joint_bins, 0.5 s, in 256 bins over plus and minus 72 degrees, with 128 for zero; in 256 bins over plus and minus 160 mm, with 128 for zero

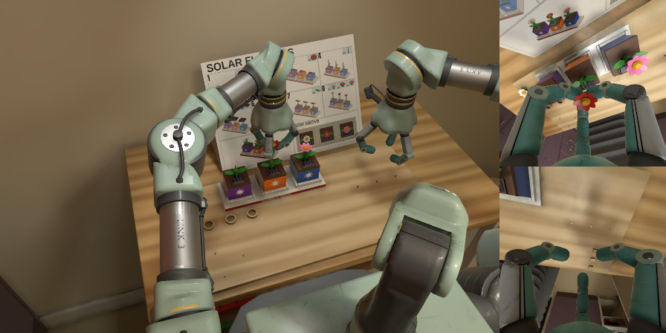R joints 120 53 -112 105 -107 107 -56, 467 -308 148, 0 0 -100, -34 -94 0, 44, tips 0 -30 132, 26 15 133, -26 15 132. L joints 105 -4 -97 56 -110 111 -64, 564 -64 141, 0 0 -100, 4 -100 0, 5, tips 0 14 131, 8 -4 131, -8 -4 131. Torso joints 329. Base. Camera -115 177 847, 66 -18 -73, -29 -96 -3

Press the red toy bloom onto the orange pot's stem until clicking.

128 128 128 128 128 128 128 79 128 128 128 128 128 128 128 128 128 122 132 134 136 120 127 155 0 128 128 128 128 128 128 128 128 128 127 128 128 128
